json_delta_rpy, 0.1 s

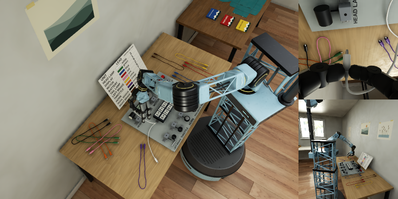R 648 -305 185, 42 21 -88, -32 94 7, 4, tips 0 -17 159, 30 94 177, 0 11 161, -30 94 176. Base. Camera 995 439 1657, -27 -45 -85, -86 51 0

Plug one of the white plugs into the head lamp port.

{"arm": {"position": {"x": -3.8, "y": -0.2, "z": -20.7}, "rotation": {"roll": 0.5, "pitch": -4.4, "yaw": -3.7}, "grip": 0.00}}
